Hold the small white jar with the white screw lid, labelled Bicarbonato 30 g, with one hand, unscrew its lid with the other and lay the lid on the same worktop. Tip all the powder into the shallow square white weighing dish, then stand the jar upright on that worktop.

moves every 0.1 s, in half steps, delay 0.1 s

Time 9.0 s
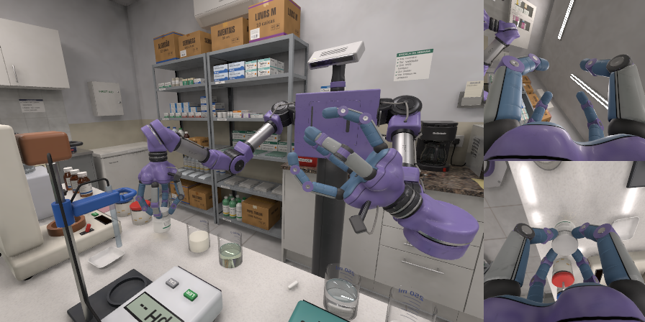C513 R428582429496600492401495488046t500469678i533500678m500535678r467500679 L537513361425443534475477406089t500554679i554500679m500446679r446500679

R552414428474500492500
R560416418474504483500
R568416414474504479500
R570414420476504478500
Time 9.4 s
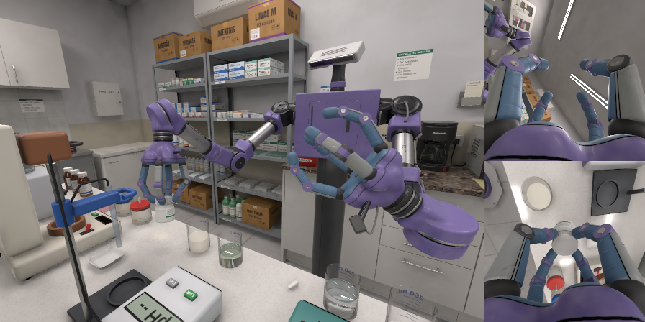C513 R438566415500597477401498489046t500469678i533500678m500535678r467500679 L537513361425442534475477406089t500554679i554500679m500446679r446500679

R572412423478504477500
R573408430480502476500
R575406435480502476500
R580406440483500475500
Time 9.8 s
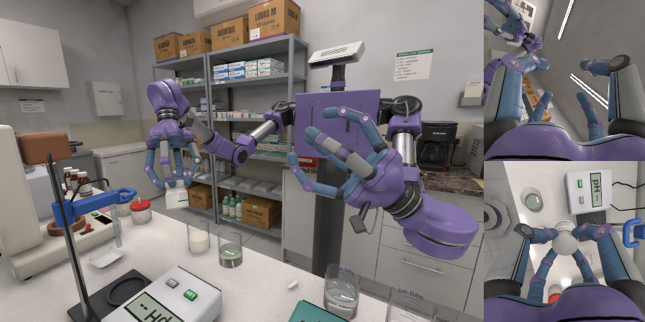C513 R455545397517590460401514491046t500469678i533500678m500535678r467500679 L537513361425442534475477406089t500554679i554500679m500446679r446500679

R585410442486500471500
R590416442491500467500
R593420444495498462500
R597422447502496457500
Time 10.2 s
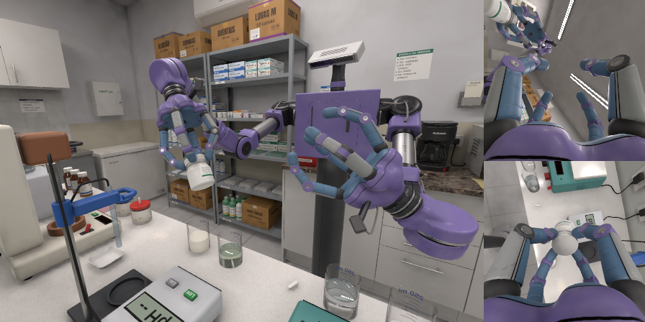C513 R474526384535581453407535490046t500469678i533500678m500535678r467500679 L537513361425442534475477406089t500554679i554500679m500446679r446500679

R601422452506496457500
R604422459507496459500
R603420466510494460500
R594426475511492464500
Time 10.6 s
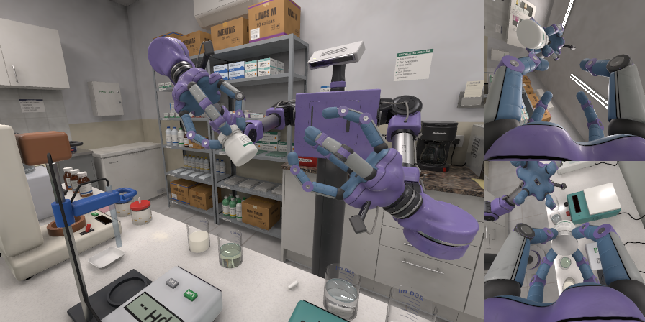C513 R497509374560568458422561489046t500469678i533500678m500535678r467500679 L537513361425442534475477406089t500554679i554500679m500446679r446500679

R583434483510494471500
R561452489508496479500
R538470495505496487500
R517486499504498494500
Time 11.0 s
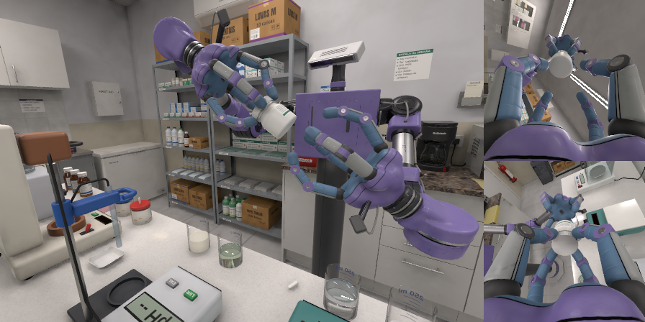C513 R513496371574559466436576491046t500469678i533500678m500535678r467500679 L537513361425442534475477406089t500554679i554500679m500446679r446500679

R504496500501500497500
hold
hold
hold
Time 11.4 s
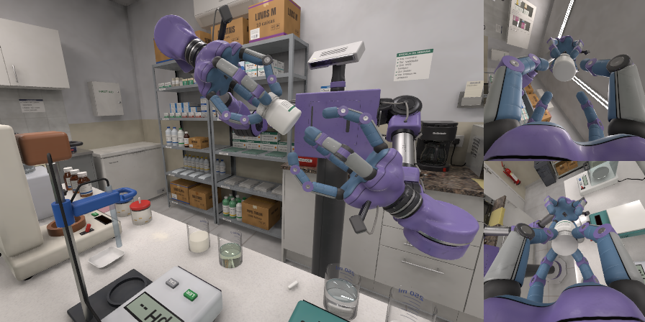C513 R514495371575557467437577492046t500469678i533500678m500535678r467500679 L537513361425442534475477406089t500554679i554500679m500446679r446500679

hold
hold
hold
hold
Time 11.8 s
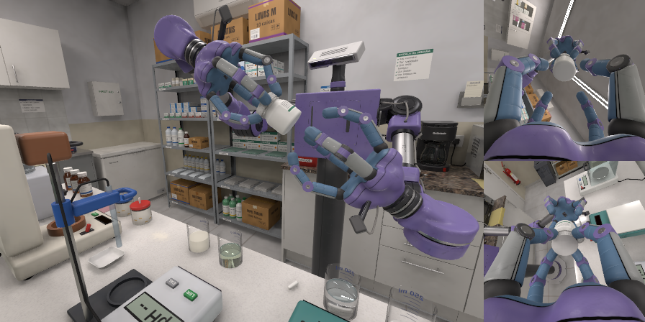C513 R514495371575557467437577492046t500469678i533500678m500535678r467500679 L537513361425443534475477406089t500554679i554500679m500446679r446500679

L491494504t500495500i495500500m500505500r505500500
L484488508
L475480512t500495500i495500500
L469478515t500495500i495500500m500505500r505500500
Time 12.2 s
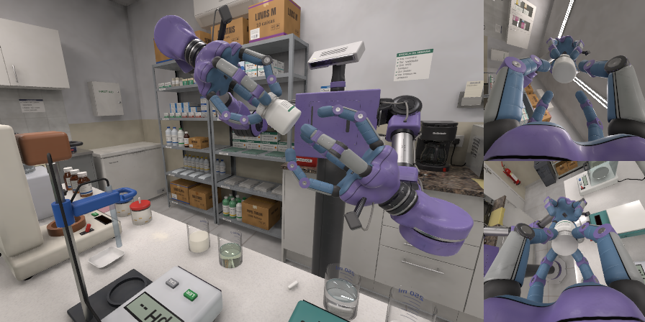C513 R514495371575557467437577492046t500469678i533500678m500535678r467500679 L535511362425442534475477406080t500550679i550500679m500450679r450500679

L468476516t500495500i495500500
L472478511t500495500i495500500m500505500r505500500
L477482509t500495500i495500500m500505500r505500500
L486488507t500495500i495500500m500505500r505500500
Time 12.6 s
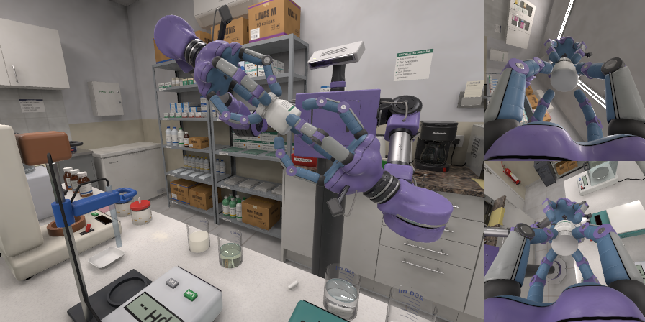C513 R514495371575558467437577492046t500469678i533500678m500535678r467500679 L529507364426442534475477406069t500543679i544500679m500456679r455500679

L491494504t500495500i495500500m500505500r505500500
Lt500495500i495500500m500505500r505500500
L498500501t500495500i495500500m500505500r505500500
Lt500501500i495500500m500505500r505500500
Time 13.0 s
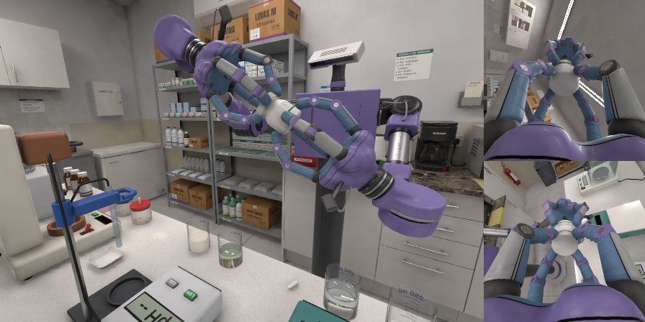C513 R514495371575557467437577492046t500469678i533500678m500535678r467500679 L527506365425443534475477406057t500538679i538500679m500462679r462500679

Li501500500m500501500r501500500
Lt500490496i488500495m500512495r511500495
Rt500522488i467500482m500467482 Lt500480492i475500488m500524488r524500488
Lt500475488i466500482m500532482r532500482
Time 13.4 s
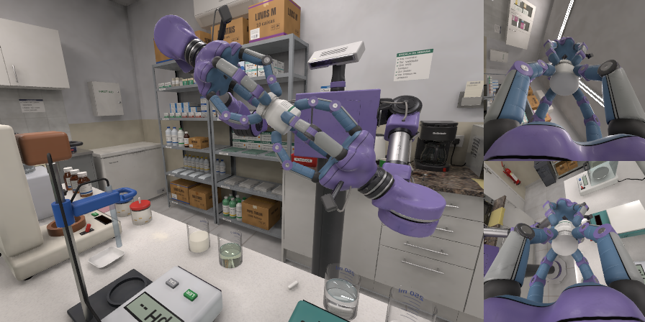C513 R514495371575558467437577492046t500469678i533500678m500535678r466500679 L527506365425443534475477406054t500537679i537500679m500464678r464500678

Lr531500484
Lm500531484
Lt500477489
hold
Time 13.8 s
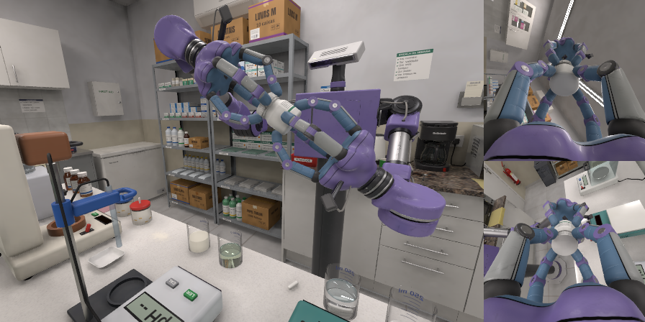C513 R514495371575558467437577492046t500469678i533501678m499535678r466500679 L527505365425443533475477406052t500536678i536500678m500465678r465500678

R500498500487492506500
R500498500472480511500
R500498500454464520500
R500498500438452528500i469496483m506467482r535502481 L500500500
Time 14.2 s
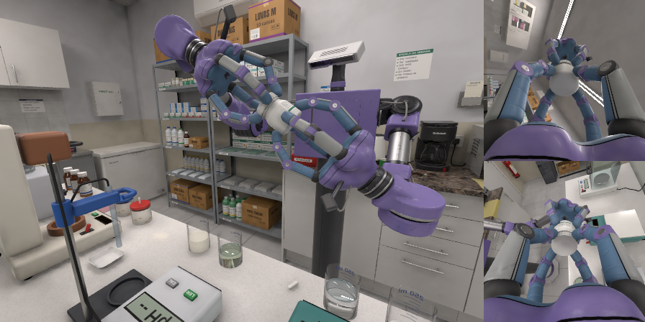C513 R514495371575557466435573481046t500469678i532503678m496534678r466498679 L527505365425442534475477406052t500536678i536501678m501465678r465499678

R501498502429444532500i471493484m510467482r536505481
R499498503424442532500
R498500501422442533500i472493484m510468482r536506480
R500500500422442533500i469496483m505468482r536503480
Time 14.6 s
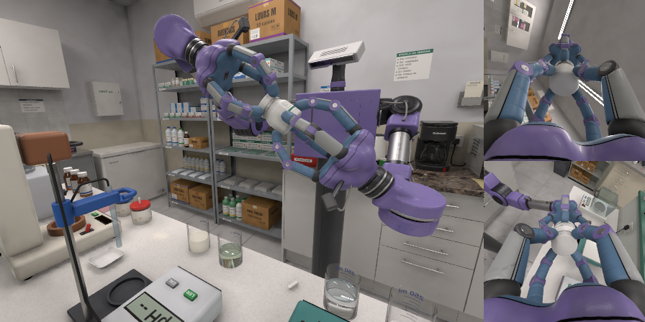C513 R514495371575558467443531424046t500469678i532500679m499534678r466500679 L527505365425443534475477406052t500536678i537501678m501465678r465499678

R500498500423442534500i468498482r534501481
R500498500425442534500
R501498502424442532500i467500481m500468482r533499482
R501498502424442532500
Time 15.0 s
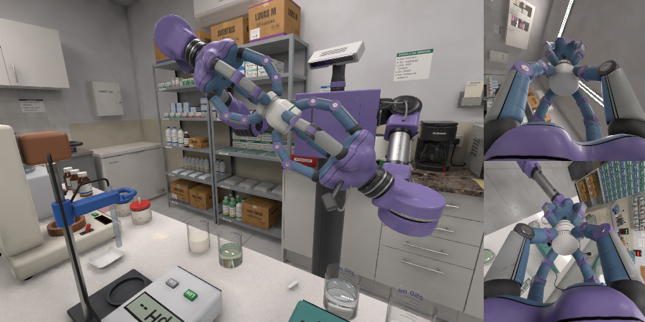C513 R514495371575558467481471406046t500469678i533498679m502534678r467502678 L527505365426442533475477406052t500536678i537500678m501465678r465500678

R500498500425442534500
R500498500425442534500
R500498500424442532500
R500498500424444532500
